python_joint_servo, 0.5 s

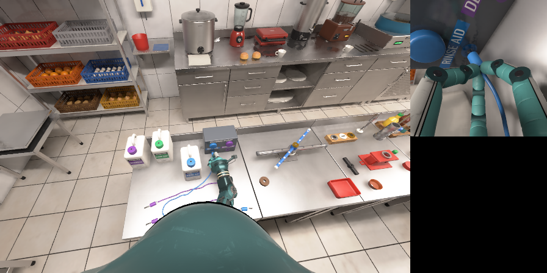R joints 21 1 69 -57 42 -124, 554 -40 39, 79 23 -57, -57 -9 -82, 3, tips 0 -7 149, 10 6 152, -9 5 152. Torso joints 742. Base. Camera 100 1 829, 61 1 -79, 2 -100 0
arm.servo_j([0.369, 0.012, 1.205, -0.997, 0.739, -2.167])
arm.gripper.move(0.003)
arm.move_thumb(0.000, -0.007, 0.149)
arm.move_index(0.010, 0.006, 0.152)
arm.move_middle(-0.009, 0.005, 0.152)
torso.move(0.742)
base.move(0.000, 0.000, 0.000)

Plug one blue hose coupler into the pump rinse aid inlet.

arm.servo_j([0.326, 0.089, 1.112, -0.946, 0.715, -2.219])
arm.gripper.move(0.000)
arm.move_thumb(0.000, -0.007, 0.150)
arm.move_index(0.003, 0.002, 0.148)
arm.move_middle(-0.002, 0.001, 0.149)
